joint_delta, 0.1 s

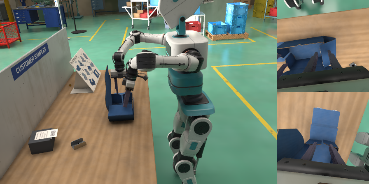R joints 94 28 -104 98 92 -78 -20, 456 -103 91, 0 0 -100, -100 1 0, 56. L joints 108 33 -115 121 79 -68 89, 431 118 117, 28 0 -96, 2 100 0, 44. Torso joints 389. Base. Camera 370 1442 820, -2 -90 -43, -100 5 -6

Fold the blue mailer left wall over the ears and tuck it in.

R494494497493497505502501 L513573529490568523405520 B500500500
